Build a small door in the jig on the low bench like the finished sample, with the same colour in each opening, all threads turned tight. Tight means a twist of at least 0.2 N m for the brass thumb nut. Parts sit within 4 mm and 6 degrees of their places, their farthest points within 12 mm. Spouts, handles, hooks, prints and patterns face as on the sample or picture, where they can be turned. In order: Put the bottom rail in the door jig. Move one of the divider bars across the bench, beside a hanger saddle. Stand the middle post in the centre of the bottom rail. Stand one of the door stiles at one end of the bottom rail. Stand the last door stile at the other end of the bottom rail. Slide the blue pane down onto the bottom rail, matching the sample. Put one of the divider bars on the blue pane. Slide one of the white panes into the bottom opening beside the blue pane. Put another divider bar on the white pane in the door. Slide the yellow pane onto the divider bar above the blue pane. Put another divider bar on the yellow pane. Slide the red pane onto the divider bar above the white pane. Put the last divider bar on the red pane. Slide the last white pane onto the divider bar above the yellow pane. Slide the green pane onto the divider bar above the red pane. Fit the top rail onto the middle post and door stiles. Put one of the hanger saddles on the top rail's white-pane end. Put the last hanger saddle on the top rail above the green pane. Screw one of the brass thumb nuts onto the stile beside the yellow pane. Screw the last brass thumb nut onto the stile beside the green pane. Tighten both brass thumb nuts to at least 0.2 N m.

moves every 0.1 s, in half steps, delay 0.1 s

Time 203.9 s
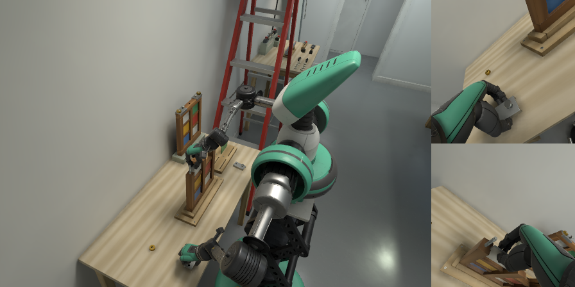C538 R488717482500600501410500543000t514539624i522553625m506554625r490543556l478542551e546662549 L490787408499600499590500455032t514478624i523432625m506431624r490457556l478459551e529674345

R500516500t500505499i500497499m500498499
Rt500499500i500501500m500501500
Rt500499500
Rt500499500i499502500m500502500
Rt500498500i499502500m500503500
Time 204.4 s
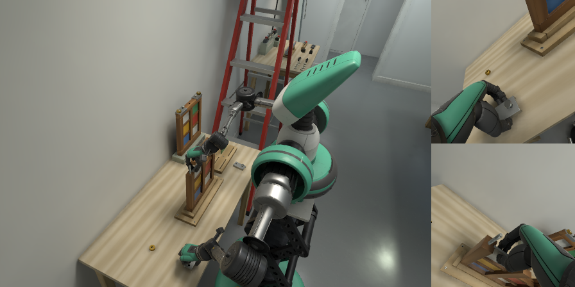C538 R488720482500600501409500543003t514537624i523555626m506555626r490543556l478542551e547665548 L490787408499600499590500455032t514478624i524432625m506431624r490457556l478459551e529674345

Rt500495500i500507500m500507500r500499501l500499501
R500500500t501494500i501507500m500507500r500499502l501498503
Rt501496500m500505500r500498506l501498505
Rr500499504
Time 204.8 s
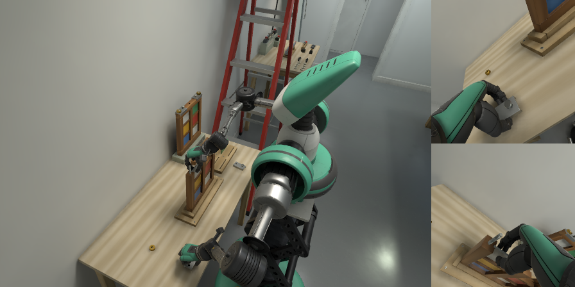C538 R489720482500600501410500543015t515532624i523561625m506562625r490542557l478540553e547665548 L490787408499600499590500455032t514478624i523432625m506431624r490457556l478459551e529674345

Rr500499507
Rl500500502
hold
Rr500500502l500500502
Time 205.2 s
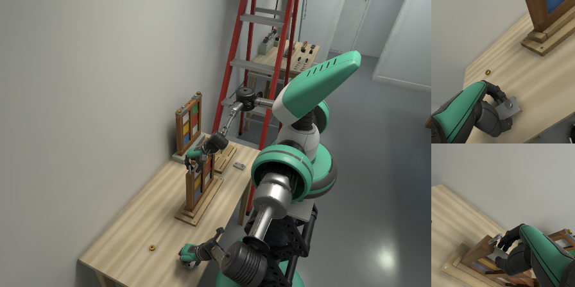C538 R489720482500600501410500543017t515531624i523563626m506563626r490540565l478539558e547665548 L490787408499600499590500455032t514478624i523432625m506431624r490457556l478459551e529674345

hold
R500496500i501500500l501500502
R500474500
R499452503
R498442514e507468514
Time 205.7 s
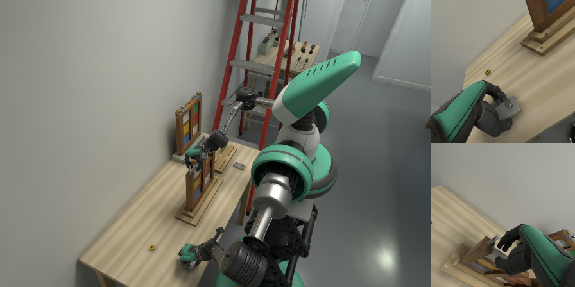C538 R489716482500600501410500543017t515531624i524563626m506563626r490540566l479539559e547664549 L490787408499600499590500455032t514478624i523432625m506431624r490457556l478459551e529674345

R498442534500498500500
R499454567
R498470594500498500500
R504486607498498501500
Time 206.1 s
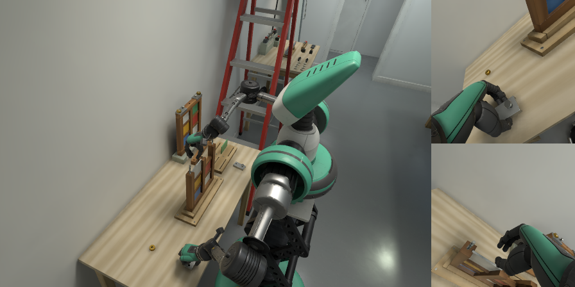C538 R488705495500600501409499541017t515531624i524563626m506563626r490540566l479539559e554658559 L490787408499600499590500455032t514478624i524432625m506431624r490457556l478459551e529674345

R511498608498498501500e575498569
R518514604500498500500e582502565
R524524602e585510557
R526530598500498500500e587514548
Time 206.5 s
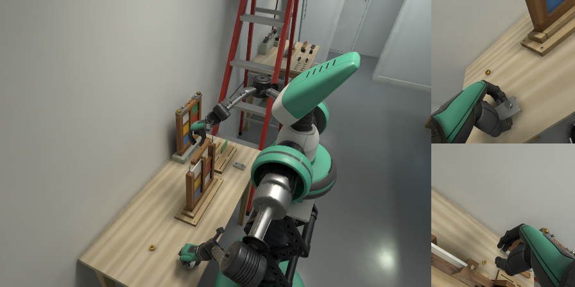C538 R491707516499600500408499540017t515531624i524563626m506563626r490540566l479539559e567658570 L490787408499600499590500455032t514478624i523432625m506431624r490457556l478459551e528674345

R529540595e589512542
R535546592
R537552588
R538554584500498500500
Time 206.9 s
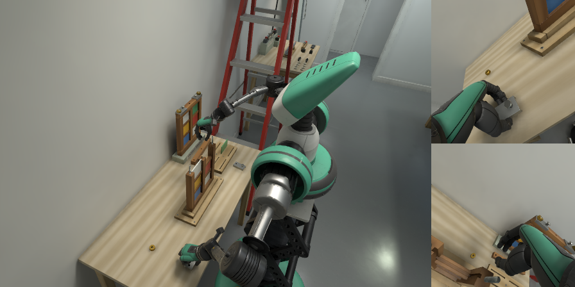C538 R499715536499600500408499539017t515531624i524563626m506563626r490540566l479539559e586661579 L490787408499600499590500455032t515478624i523432625m506431624r490457556l478459551e528674345

R538558581
R542560580
R543562577
R542564575
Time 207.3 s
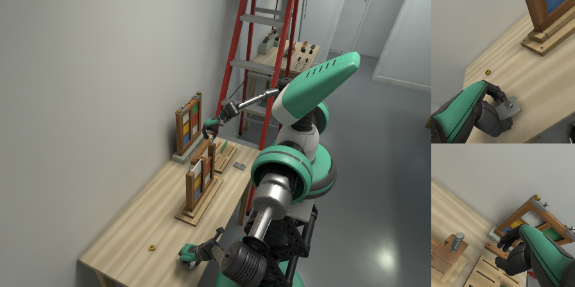C538 R508728554499600500408500538017t515531624i524563626m506563626r490540566l479539559e604665582 L490787408499600499590500455032t515478624i523432625m506431624r490457556l478459551e528674345

R541566573
R543568573
R542568571
R542568571
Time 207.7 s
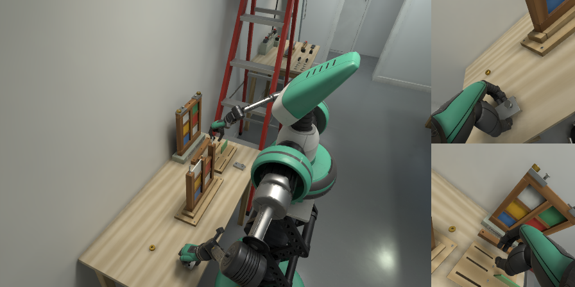C538 R517743570499600500408499538017t515531624i524563626m506563626r490540566l479539559e616666582 L490787408499600499590500455032t515478624i523432625m506431624r490457556l478459551e528674345

R542568571501502502500
R539566572
R535560570502502499500e502502499
R524542560502504499500
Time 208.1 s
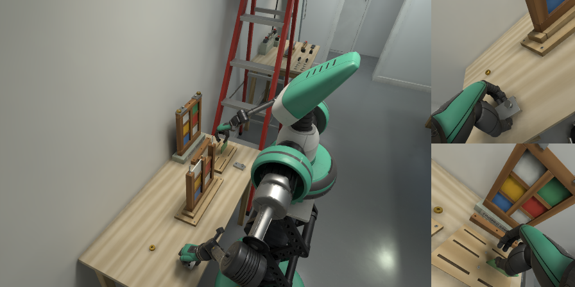C538 R527759587499600500408499539017t515531624i524563626m506563626r490540566l479539559e622667581 L490787408499600499590500456032t515478624i523432625m506431624r490457556l478459551e528674345

R511522546
R505512524500502500500
hold
hold
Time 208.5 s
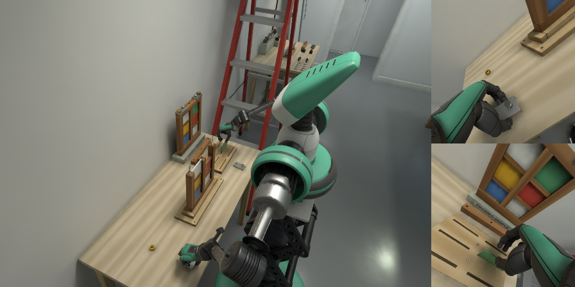C538 R528762593499600500409499541017t515531624i524563626m506563626r490540566l479539559e621668581 L490787408499600499590500456032t515478624i523432625m506431624r490457556l478459551e528674345

R500498500
hold
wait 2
R499512498
R500526496
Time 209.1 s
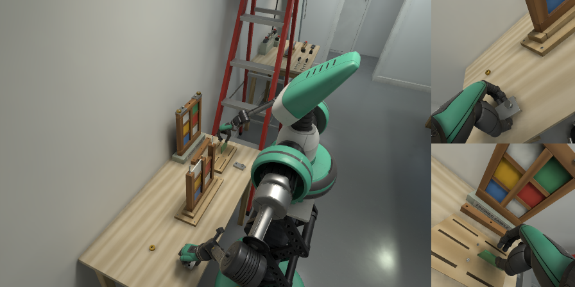C538 R529763593499600500409499541017t515531624i524563626m506563626r490540566l479539559e621668581 L490787408499600499590500455032t515478624i523432625m506431624r490457556l478459551e528674345

R501534497501502497500
R500534500
R499534498500500500500
R499528498
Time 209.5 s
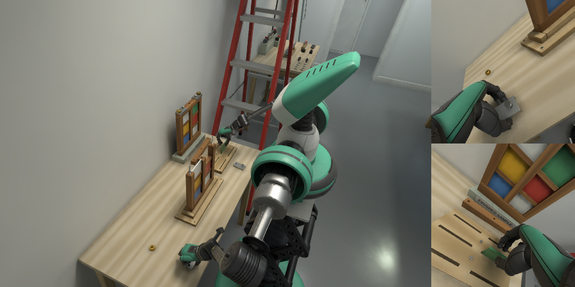C538 R529771593500600501409500541017t515531624i524563626m506563626r490540566l479539559e618671581 L490787408499600499590500456032t515478624i523432625m506431624r490457556l478459551e528674345

R500516500
hold
hold
Rt500503500i500496500m500497500
Rt500505500i500494500m500495500
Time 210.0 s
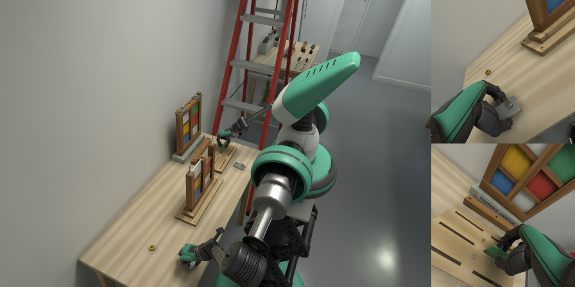C538 R529773593500600501409500541017t515531624i524563626m506563626r490540566l479539559e617672581 L490787408499600499590500455032t515478624i523432625m506431624r490457556l478459551e528674345

Rt500505500m500494500
Rt500505500i500494500m500494500
Rt500505500i500494500m500494500
Rt500505500i500494500m500494500
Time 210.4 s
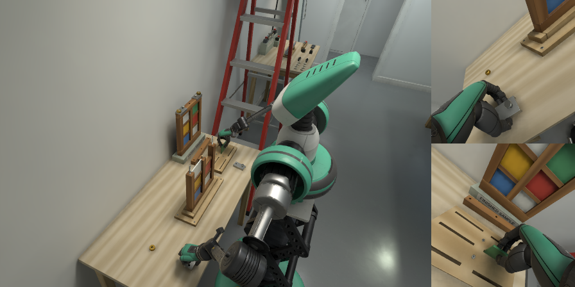C538 R529773593500600501409500541004t515537625i524556626m506556626r490540566l479539559e617672581 L490787408499600499590500456032t515478624i523432625m506431624r490457556l478459551e528674345

Rt500503499i499497499m500498499
Rt501511496i498495497m500496497r500500498l500500499
Rt502519492i497492496m499493495r500500497l500500497
Rt502521491i498491496m499492495
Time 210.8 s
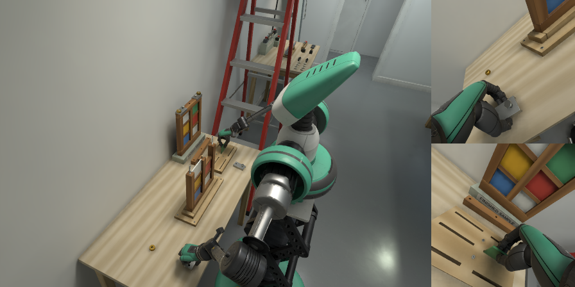C538 R529773593500600501409500541002t515537625i524554626m506554626r490540566l479539559e617672581 L490787408499600499590500455032t515478624i523432625m506431624r490457556l478459551e528674345

Ri498489496m499491495r500500497
R500496500t502519493r500500497l501501498
R498476496i497489496l501501498
R496454491501500502500r500500497l501501498
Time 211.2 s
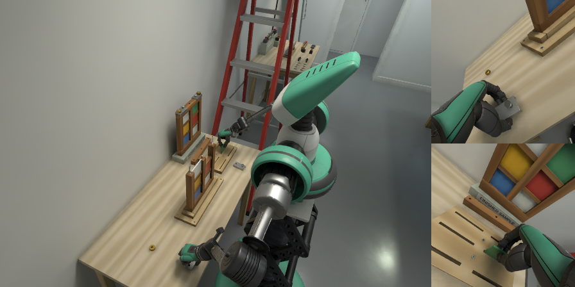C538 R529772593500600501409500541000t515539624i525553626m506554625r490540562l479540556e618671581 L490787408499600499590500456032t515478624i523432625m506431624r490457556l478459551e528674345

R486440467502500504500t502519492l500500498
R477434442504498503500r500501497l500500498
R472430427504496505500
R469428424504496505500m499491496r500501498l500501498
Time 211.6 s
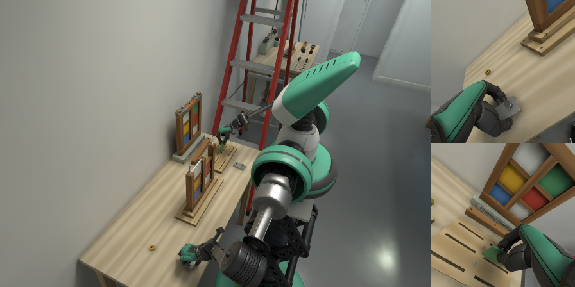C538 R526761586498600502409497541000t515539624i524553626m506554625r490540559l479540553e621669581 L490787408499600499590500456032t515478624i523432625m506431624r490457556l478459551e528674345

R466428423504498505500
R464430424504498505500r500501498e480492505
R462430425504498505500e469492506
R463430427504498505500
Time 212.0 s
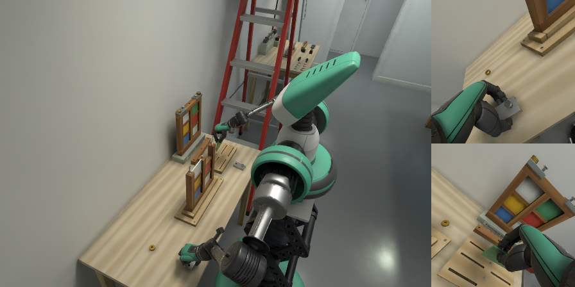C538 R519745570494600506408492539000t515539624i524553626m506554625r490541557l478541552e619667581 L490787408499600499590500455032t515478624i523432625m506431624r490457556l478459551e528674345

R462430425502496504500
R461430428502496504500
R460430428504498503500
R458430429504498503500
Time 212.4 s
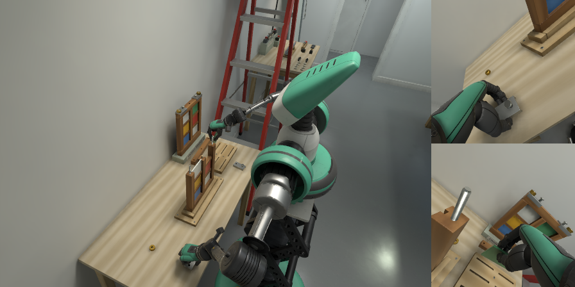C538 R510730554490599508408488537000t515539624i524553626m506554625r490542556l478541551e611666582 L490787408499600499590500456032t515478624i523432625m506431624r490457556l478459551e528674345

R457430427e422488495
R457430427501498502500e418480490
R457430427e415480485
R457432427e415480478
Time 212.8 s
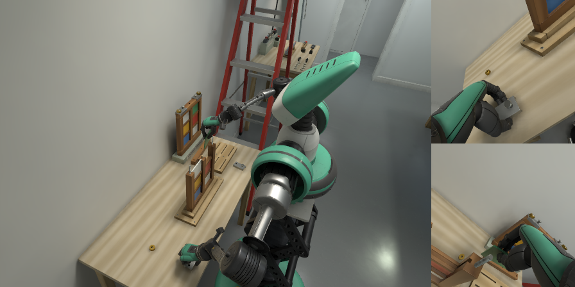C538 R501715539488599510408486535000t515539624i524553626m506554625r490542556l478541551e594664581 L490787408499600499590500456032t515478624i523432625m506431624r490457556l478459551e528674345

R460432426e412476469
R466434423499500498500
R487444417494502492500
R512456417490504487500
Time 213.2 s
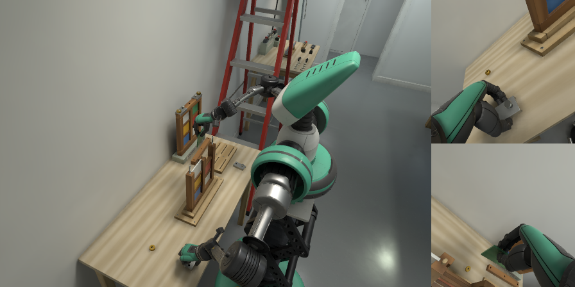C538 R493700522489599510407486535000t515539624i524553626m506554625r490542556l478541551e576659575 L490787408499600499590500456032t515478624i523432625m506431624r490457556l478459551e529674345

R539484437488506488500
R553512462490506487500e495502498
R537530485493504490500e504506503
R508530498
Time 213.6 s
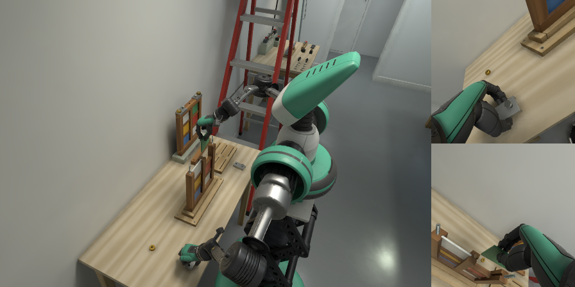C538 R500697508498600502408497540000t515539624i524553626m506554625r490542556l478541551e568658570 L490787408499600499590500455032t515478624i524432625m506431624r490457556l478459551e528674345

R496520502
hold
hold
hold
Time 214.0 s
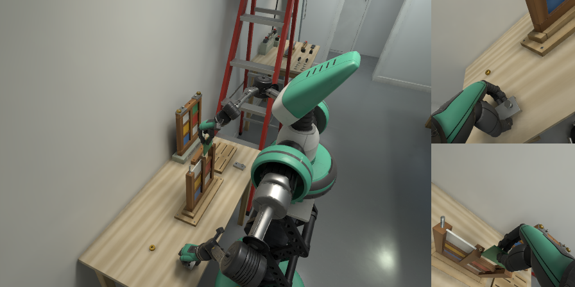C538 R501701508500600501408500540000t515539624i524553626m506554625r490542556l478541551e568659571 L490787408499600499590500456032t515478624i523432625m506431624r490457556l478459551e529674345

hold
R498500501
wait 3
R501496506494504510500
R502494510488508517500
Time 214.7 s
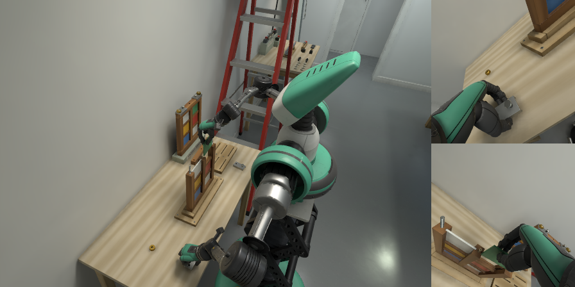C538 R501701508500600501408499540000t515539624i524553626m506554625r490542556l478541551e568659571 L490787408499600499590500456032t515478624i523432625m506431624r490457556l478459551e529674345

R503500507490506511500
R502508504
R498512501
R498510501
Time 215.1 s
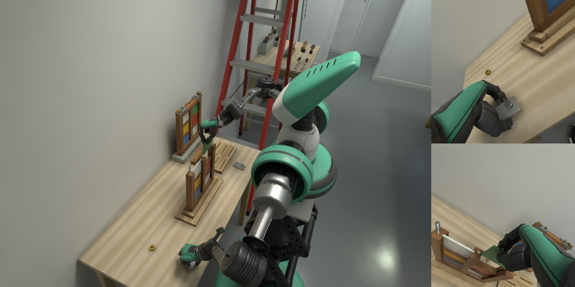C538 R501702509492600495410495544000t515539624i524553626m506554625r490542556l478541551e572661573 L490787408499600499590500456032t515478624i523432625m506431624r490457556l478459551e529674345

R501506502502500499500
R501504502
R499504498506500499500
R497506495508500498500
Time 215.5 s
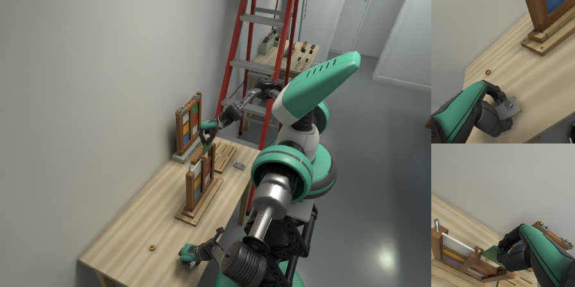C538 R501703510492600496410495544000t515539624i524553626m506554625r490542556l478541551e573662573 L490787408499600499590500456032t515478624i523432625m506431624r490457556l478459551e529674345

R497508493509500496500
R497508495507500497500
R498508496505500497500
R498508496504500498500
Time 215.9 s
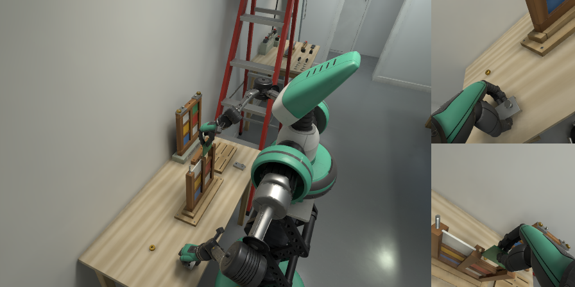C538 R501705509494600502410494544000t515539624i524553626m506554625r490542556l478541551e569662571 L490787408499600499590500456032t515478624i523432625m506431624r490457556l478459551e529674345

hold
hold
Rt503519493i497489495r499501499l500501499
hold
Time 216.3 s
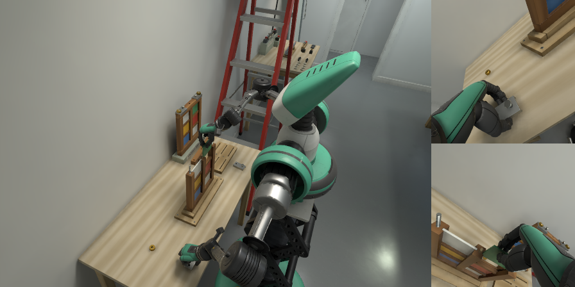C538 R501706508495600503410494544000t515539624i524553626m506554625r490542556l478541551e568662570 L490787408499600499590500456032t515478624i523432625m506431624r490457556l478459551e529674345

hold
hold
hold
R500514500497496495500
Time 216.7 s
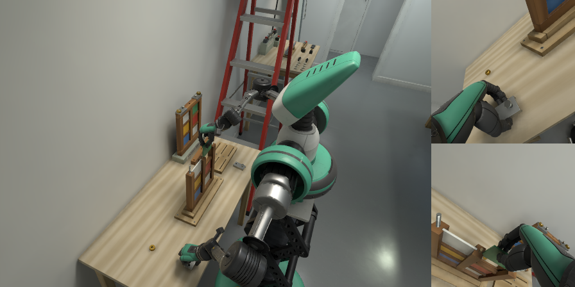C538 R501706508495600503410494544000t515539624i524553625m506554625r490543555l478542550e568662570 L490787408499600499590500456032t515478624i523432625m506431624r490457556l478459551e529674345

R499532503494492492500
R499550503495494494500
R500560500e502520499
R500550500
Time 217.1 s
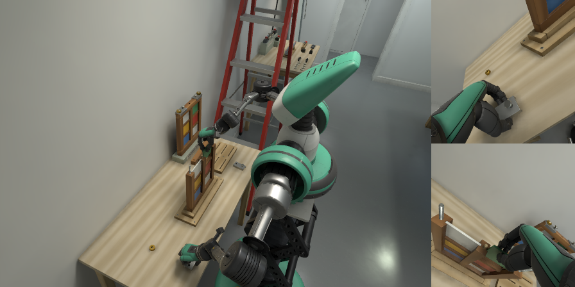C538 R501714509499600500408499540000t515539624i524553625m506554625r489543555l478542550e569665571 L490787408499600499590500456032t515478624i523432625m506431624r490457556l478459551e529674345

R500534500500500500500t502515495i498491497m500493497
R500516500t501505498i499497499m500498499
Rt500499500i500501500m500501500
Rt500499500m500502500
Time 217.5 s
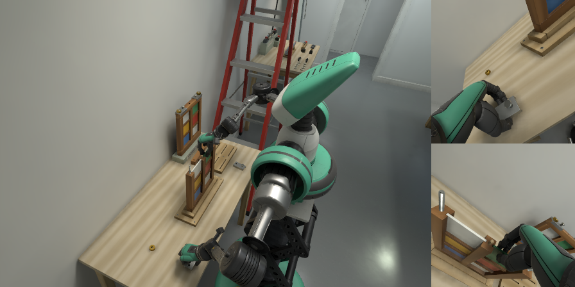C538 R501720509499600500408499540002t515537624i524554626m506554625r489543555l478542550e569668571 L490787408499600499590500455032t515478624i523432625m506431624r490457556l478459551e528674345

Rt500499500i500502500m500502500
Rt500498500i500502500m500502500
Rt500495500i500507500m500505500r500499502l500499501
Rt500494500i500507500m500506500l501497503
Rt500496500r500500505l500499504
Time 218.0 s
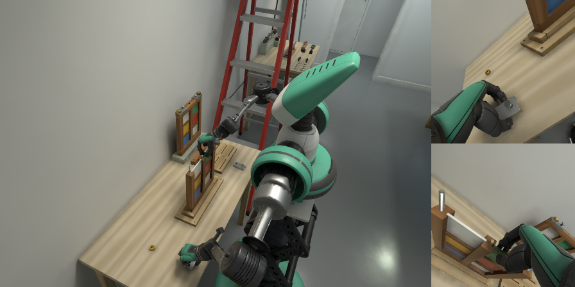C538 R501720509499600500408499540007t515535625i524557626m506557625r490543556l478542551e569668571 L490787408499600499590500456032t515478624i523432625m506431624r490457556l478459551e528674345

Rm500503500r500499504l501499506
Rr500499507l501499505
Rl500500503
Rr500499504l500500502
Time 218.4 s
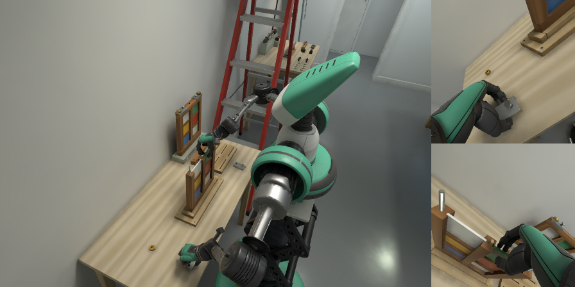C538 R501720509499600500408499540017t515531625i524563626m506563625r490541563l478539557e569668571 L490787408499600499590500456032t515478624i523432625m506431624r490457556l478459551e528674345

Rr500500502l500500502
Rl501500501
Rl501500501
Rl501499501
R499496498
R499474498
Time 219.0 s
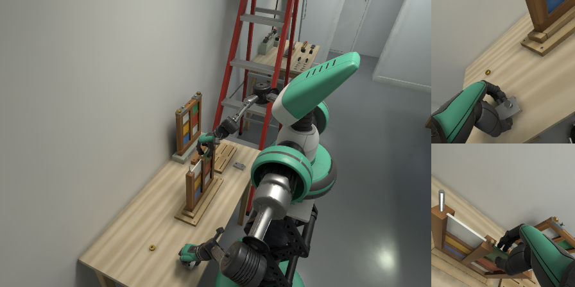C538 R501720509499600500408499540017t515531625i524563626m506563625r490541566l479539559e569668571 L490787408499600499590500456032t515478624i523432625m506431624r490457556l478459551e528674345

R500450504500498500500t500498500i500502500m500502500
R499434531497492504500t500492500i500508500m500508500
R500430560495486509500t500490500i500510500m500510500
R500434580493482512500
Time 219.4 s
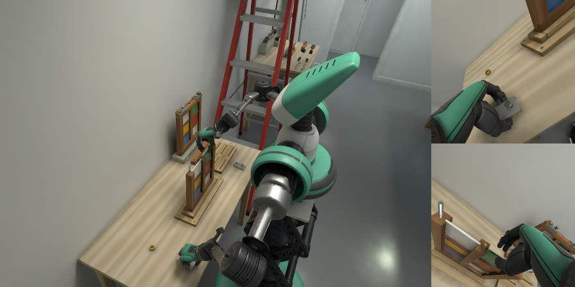C538 R501711511498600499407499538021t515529625i524565626m506565625r490541566l479539560e572664573 L490787408499600499590500455032t515478624i523432625m506431624r490457556l478459551e528674345

R500446593492480515500e614480539
R500466602492478515500
R499486605493478514500
R500514604495482513500
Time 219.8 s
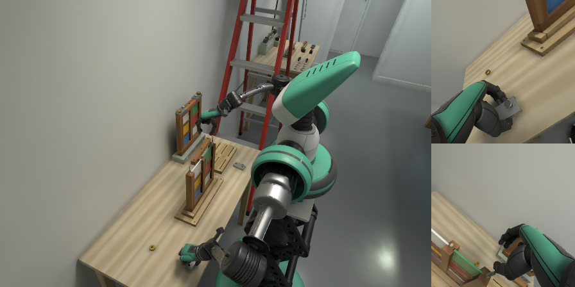C538 R500699530489599493403491524037t515521625i524573626m506573625r490541566l479539560e596660581 L490787408499600499590500456032t515478624i523432625m506431624r490457556l478459551e529674345

R501536601495486513500
R502554592496488511500
R501566586500490509500
R499576578502494508500
